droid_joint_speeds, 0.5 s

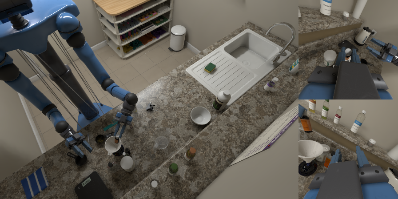R joints -11 10 111 2 -35 -38, 680 -98 275, 98 20 -7, 21 -77 60, 48. L joints 7 35 86 62 -79 -40, 718 97 301, 51 -81 -29, -80 -57 20, 21. Torso joints 761. Base. Camera 1103 79 1215, -43 28 -86, 61 79 -4

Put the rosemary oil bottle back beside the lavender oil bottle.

[0.00, 0.00, 0.00, 0.01, 0.00, 0.00, 0.49, 0.24, 0.33, -0.53, -0.08, -0.57, -0.69, 0.81, 0.000, 0.000, 0.000, 0.000]
